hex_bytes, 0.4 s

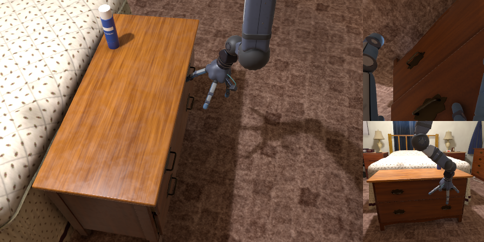R 55 1085 994, -37 93 7, -91 -38 17, 150, tips 0 -86 147, 115 0 129, -2 92 145, -114 0 129. Base. Camera 1158, -4 80 60, 100 5 0

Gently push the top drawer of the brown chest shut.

7F886381F80080080000C8008008008008008008087C5814800800800800800800
